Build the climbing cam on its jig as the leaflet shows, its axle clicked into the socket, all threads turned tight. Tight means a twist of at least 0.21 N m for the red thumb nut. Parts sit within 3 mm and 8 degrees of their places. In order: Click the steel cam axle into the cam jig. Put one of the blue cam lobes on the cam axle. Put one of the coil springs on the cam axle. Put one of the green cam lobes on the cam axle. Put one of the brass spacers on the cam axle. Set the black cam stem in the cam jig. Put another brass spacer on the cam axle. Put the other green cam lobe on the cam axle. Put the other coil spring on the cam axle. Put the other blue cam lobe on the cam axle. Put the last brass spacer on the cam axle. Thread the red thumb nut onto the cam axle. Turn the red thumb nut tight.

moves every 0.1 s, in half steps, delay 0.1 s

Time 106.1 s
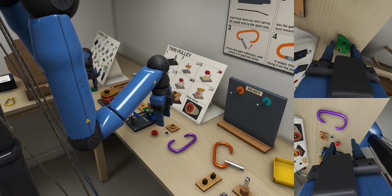C530 R509630431508599507456509411051e450601376 L404663568500600500432500427054e387595490

hold
hold
L500498500
L500484500
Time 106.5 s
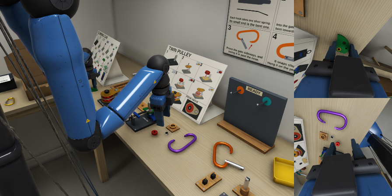C530 R509630431508599507456509411051e450601376 L404663568500600500432500427042e387595490

L500466500
L500442500
L501422498
L505406493500496500500
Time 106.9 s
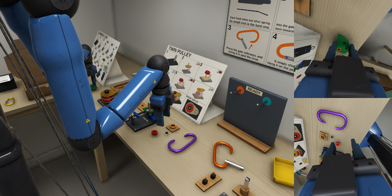C530 R509630431508599507456509411051e450601376 L404656568500600500432500427042e387595490

L514404486500488500500
L533422470499468502500
L554446454497450501500
L563474445498442499500
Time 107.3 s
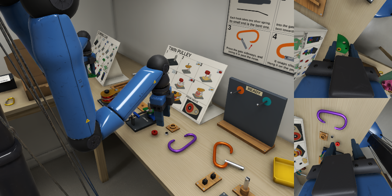C530 R509630431508599507456509411051e450601376 L408637565500600501441501419042e388596489

L567492442501440498500
L565500441503440497500
L564498443507440492500
L563498445508442490500
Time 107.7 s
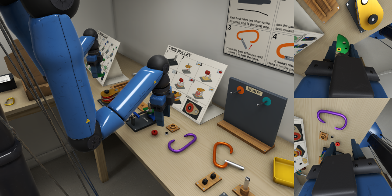C530 R509630431508599507456509411051e450601376 L420633554500600502477502403042e390598481

L564500443504442491500
L564500443499440491500
L564500443496438492500
L564500443496438494500
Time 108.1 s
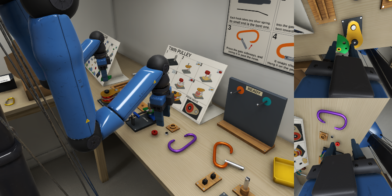C530 R509630431508599507456509411051e450601376 L434633541504600507522506403042e390600473

L566500444496440494500
L566500444494440493500
L564500443494440493500
L564498443493440495500
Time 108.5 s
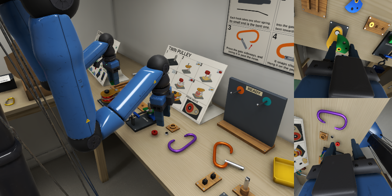C530 R509630431508599507456509411051e450601376 L448633528505600507564502423042e392600470

L566498444493438497500
L563500445490440505500
L563500445488442508500
L563498445492440505500
